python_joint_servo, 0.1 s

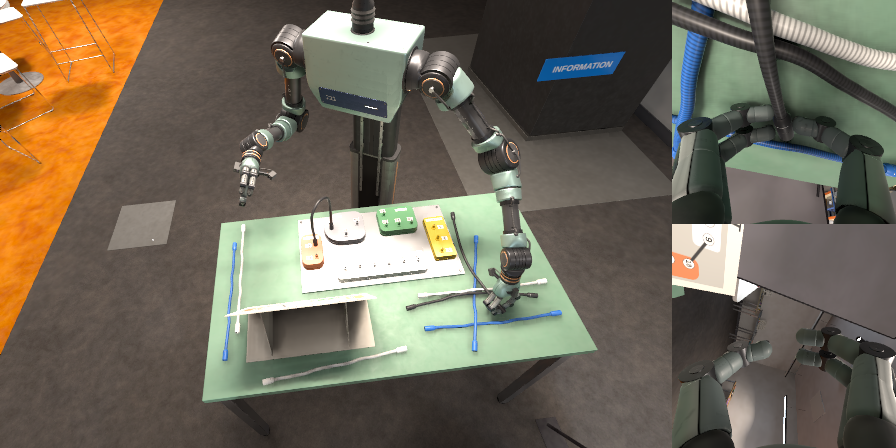R joints -14 11 128 51 -30 -59, 533 -161 421, 90 44 -1, -17 36 92, 23, tips 0 -20 129, 12 19 131, -12 20 131. L joints -10 46 57 55 -43 -72, 332 641 3, 23 13 -96, -70 71 -7, 16, tips 0 17 129, 12 -17 131, -12 -16 131. Torso joints 887. Base. Camera 1046 409 1188, -55 -29 -78, -43 90 -4
right.servo_j([-0.246, 0.189, 2.242, 0.894, -0.531, -1.035])
right.gripper.move(0.023)
right.move_thumb(0.000, -0.020, 0.129)
right.move_index(0.012, 0.019, 0.131)
right.move_middle(-0.012, 0.020, 0.131)
left.servo_j([-0.178, 0.797, 0.987, 0.954, -0.749, -1.252])
left.gripper.move(0.016)
left.move_thumb(0.000, 0.017, 0.129)
left.move_index(0.012, -0.017, 0.131)
left.move_middle(-0.012, -0.016, 0.131)
torso.move(0.887)
base.move(0.000, 0.000, 0.000)

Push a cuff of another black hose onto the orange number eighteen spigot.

left.gripper.move(0.011)
left.move_index(0.012, -0.016, 0.131)
left.move_middle(-0.012, -0.011, 0.131)
